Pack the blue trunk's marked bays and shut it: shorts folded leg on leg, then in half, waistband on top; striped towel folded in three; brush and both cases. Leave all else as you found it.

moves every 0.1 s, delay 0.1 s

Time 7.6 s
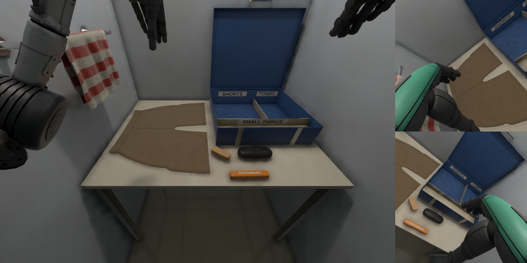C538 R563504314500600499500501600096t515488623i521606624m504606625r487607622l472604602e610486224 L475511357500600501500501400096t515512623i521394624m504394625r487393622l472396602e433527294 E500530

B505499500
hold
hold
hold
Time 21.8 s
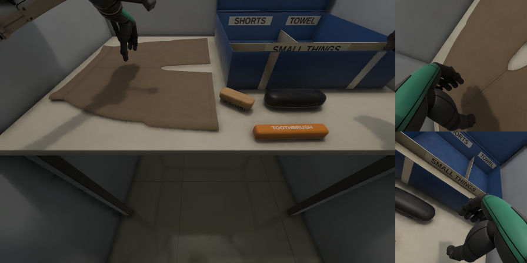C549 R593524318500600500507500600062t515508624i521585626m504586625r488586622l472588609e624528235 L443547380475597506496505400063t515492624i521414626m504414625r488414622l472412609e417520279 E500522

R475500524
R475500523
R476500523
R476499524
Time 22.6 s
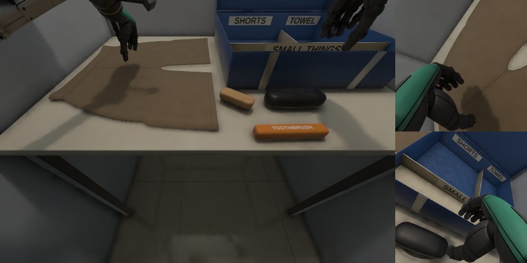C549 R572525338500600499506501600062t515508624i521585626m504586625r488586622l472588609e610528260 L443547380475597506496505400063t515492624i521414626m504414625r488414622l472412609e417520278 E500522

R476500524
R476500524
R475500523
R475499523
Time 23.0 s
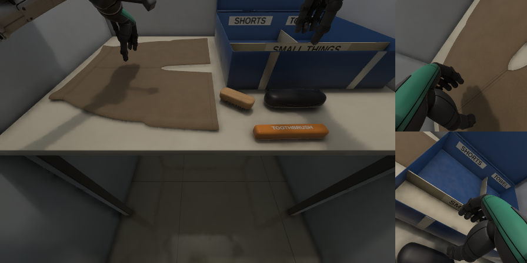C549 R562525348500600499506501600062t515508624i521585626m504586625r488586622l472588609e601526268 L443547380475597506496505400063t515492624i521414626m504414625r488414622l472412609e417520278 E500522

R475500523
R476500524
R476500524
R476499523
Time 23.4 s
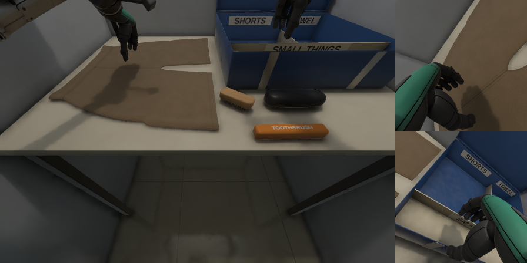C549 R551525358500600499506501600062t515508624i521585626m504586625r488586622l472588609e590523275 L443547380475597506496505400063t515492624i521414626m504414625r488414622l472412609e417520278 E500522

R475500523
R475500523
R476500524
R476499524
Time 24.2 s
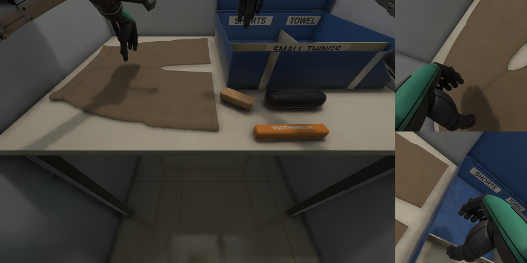C549 R532526376500600499506501600062t515508624i521585626m504586625r488586622l472588609e563513282 L443547380475597506496505400063t515492624i521414626m504414625r488414622l472412609e417520278 E500522

hold
hold
hold
R500499499
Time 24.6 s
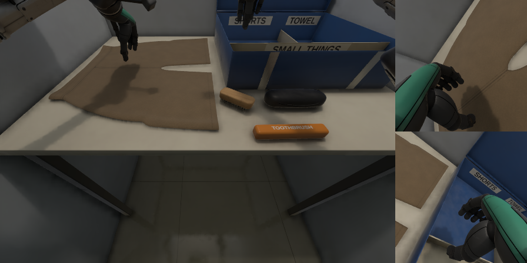C549 R532526377500600500506500600062t515508624i521585626m504586625r488586622l472588609e563513282 L443547380475597506496505400063t515492624i521414626m504414625r488414622l472412609e417520278 E500522

R500498499
hold
R499499499
hold
hold
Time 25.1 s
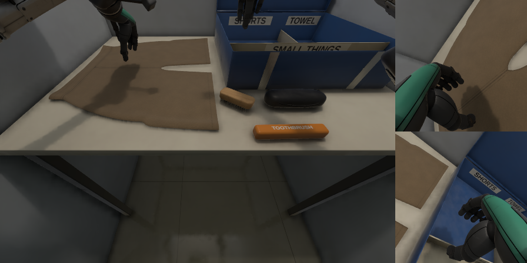C549 R532525376500600500506500600062t515508624i521585626m504586625r488586622l472588609e563513282 L443547380475597506496505400063t515492624i521414626m504414625r488414622l472412609e417520278 E500522

hold
Re504493498
Re507487496
Re508483495
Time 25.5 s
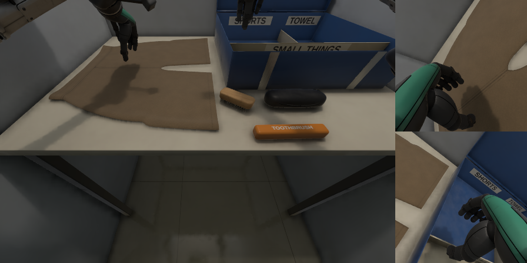C549 R532526376500600500506500600062t515508624i521585626m504586625r488586622l472588609e564512282 L443547380475597506496505400063t515492624i521414626m504414625r488414622l472412609e417520278 E500522

Re505486496
R500500500e503486496
Re503485494
Re502483494
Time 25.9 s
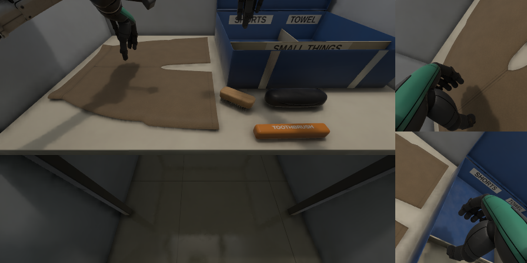C549 R532525376500600500506500600062t515508624i521585626m504586625r488586622l472588609e566506280 L443546380475597506496505400063t515492624i521414626m504414625r488414622l472412609e417520278 E500522

Re500484494 Le500499500
Re498485494
Re497486495
R500500499e497486495
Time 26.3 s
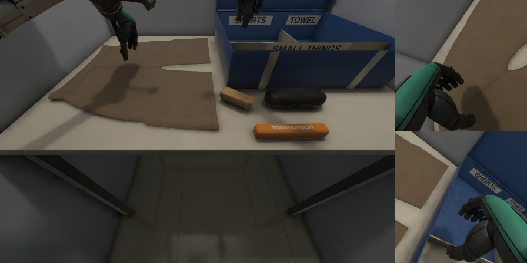C549 R532525376500600500506500600062t515508624i521585626m504586625r488586622l472588609e566499277 L443547380475597506496505400063t515492624i521414626m504414625r488414622l472412609e417520278 E500522

Re496485494
Re494486495
hold
hold
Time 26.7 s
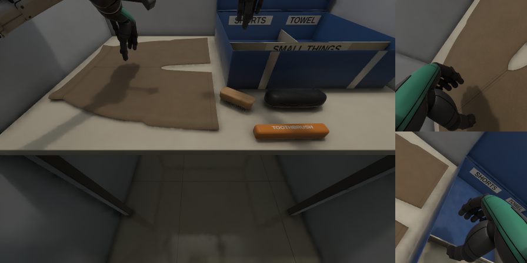C549 R532525376500600500506500600062t515508624i521585626m504586625r488586622l472588609e564493275 L443547380475597506496505400063t515492624i521414626m504414625r488414622l472412609e417520278 E500522

hold
hold
hold
hold
Le502508501
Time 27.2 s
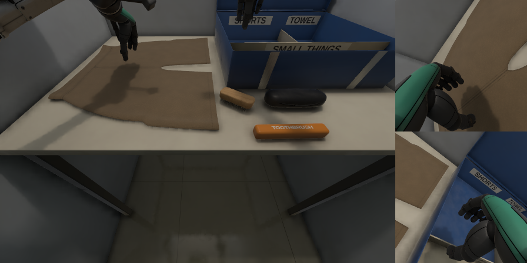C549 R532525376500600500506500600062t515508624i521585626m504586625r488586622l472588609e564493275 L443547380475597506496505400063t515492624i521414626m504414625r488414622l472412609e417520278 E500522

Le504515503
L500500500e505518503
Le506517503
Le508517503
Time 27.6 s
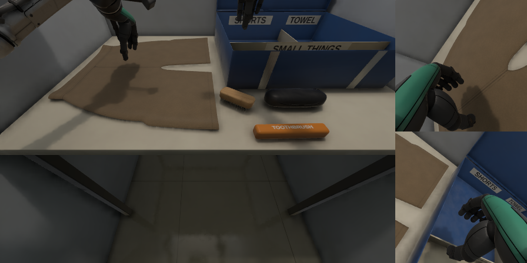C549 R532525376500600500506500600062t515508624i521585626m504586625r488586622l472588609e564493275 L443546380476597506496505400063t515492624i521414626m504414625r488414622l472412609e418524279 E500522

Le509516502
L500499499e510516502
Le508510502
hold
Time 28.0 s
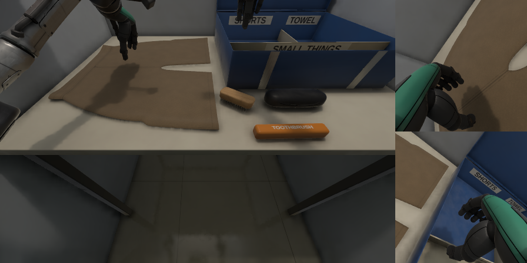C549 R532525376500600500506500600062t515508624i521585626m504586625r488586622l472588609e564493275 L443546380476597506496505400063t515492624i521414626m504414625r488414622l472412609e422531280 E500522

hold
hold
hold
B502499501
B506498503
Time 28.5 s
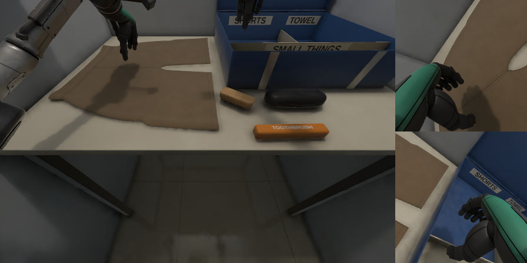C549 R532525376500600500506500600062t515508624i521585626m504586625r488586622l472588609e564493275 L443547380475597506497505400063t515492624i521414626m504414625r488414622l472412609e423532281 E500522

B510496506
R501501501499500500500 L500501501 B513495508
B515493509
R500499500 B518492510
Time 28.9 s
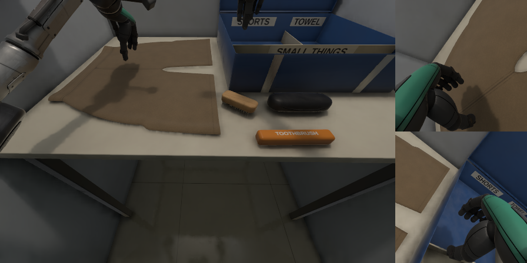C549 R532525376500600500506500600062t515508624i521585626m504586625r488586622l472588609e564493274 L443547380475597506497505400063t515492624i521414626m504414625r488414622l472412609e423532280 E500522

B521491512
B524491514
B527490516
B529489517
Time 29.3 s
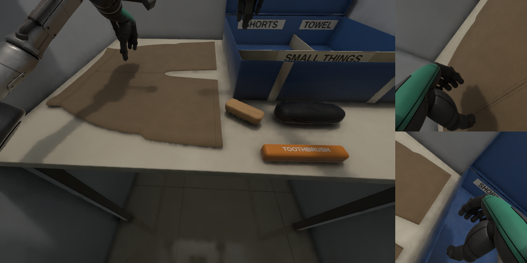C549 R532525376500600500506500600062t515508624i521585626m504586625r488586622l472588609e564493273 L443547380475597506497505400063t515492624i521414626m504414625r488414622l472412609e423532280 E500522

B530488518
B531488518
B532488518
B532488519
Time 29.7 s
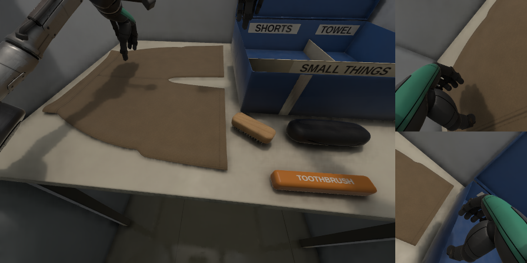C549 R532525376500600500506500600062t515508624i521585626m504586625r488586622l472588609e563493273 L443547380475597506497505400063t515492624i521414626m504414625r488414622l472412609e423532279 E500522

B532487519
B532487519
B532487518
B531488518
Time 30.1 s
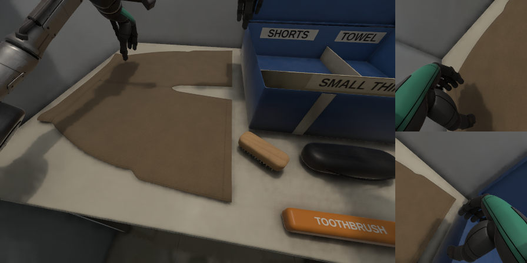C549 R532525376500600500506500600062t515508624i521585626m504586625r488586622l472588609e563493273 L443547380475597506497505400063t515492624i521414626m504414625r488414622l472412609e423532279 E500522

B529489517
B527489516
B526490515
B524491514
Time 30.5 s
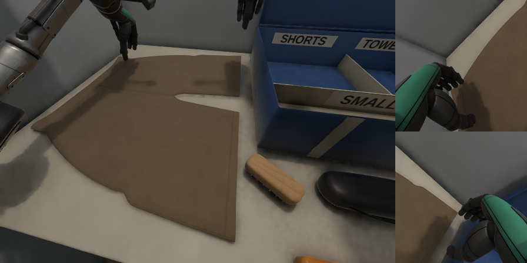C549 R532525376500600499506501600062t515508624i521585626m504586625r488586622l472588609e564493273 L443547380476597506497505400063t515492624i521414626m504414625r488414622l472412609e423532280 E500522

B521492512
B517493511
B514494509
B511495507
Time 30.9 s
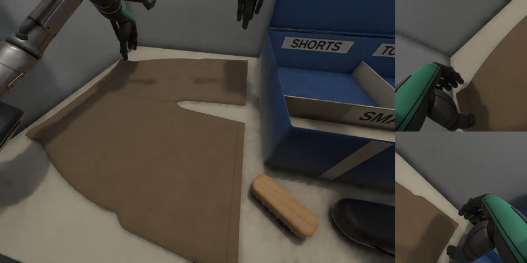C549 R532525376500600499506501600062t515508624i521585626m504586625r488586622l472588609e564493274 L443547380475597506497505400063t515492624i521414626m504414625r488414622l472412609e423532280 E500522

B508496504
B505498503
hold
hold
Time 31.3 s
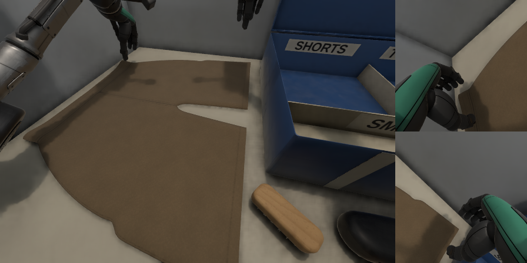C549 R532525376500600499506501600062t515508624i521585626m504586625r488586622l472588609e563493275 L443547380475597506497505400063t515492624i521414626m504414625r488414622l472412609e423532280 E500522

hold
hold
hold
hold
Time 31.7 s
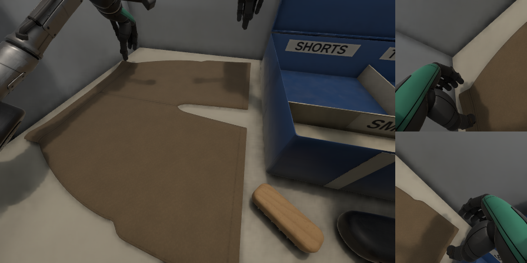C549 R532525376500600500506500600062t515508624i521585626m504586625r488586622l472588609e564493275 L443547380475597506497505400063t515492624i521414626m504414625r488414622l472412609e423532281 E500522

hold
R502512503 L496503501500500498500
R504525508500501500500 L491508502499501497500
R506533510 L488511504499501496500
